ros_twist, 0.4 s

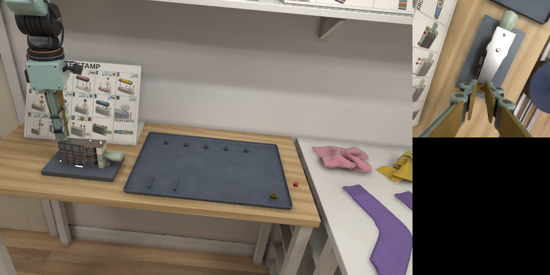R 698 73 130, 0 0 -100, -96 -26 0, 19. Base. Camera -104 -395 644, 86 1 -52, 6 -100 8

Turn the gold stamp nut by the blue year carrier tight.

twist: {linear: {x: 0.000, y: 0.000, z: 0.000}, angular: {x: 0.00, y: 0.00, z: -1.51}}
gripper: {position: 0.014}
cmd_vel: {linear: {x: 0.000, y: 0.000}, angular: {z: 0.000}}
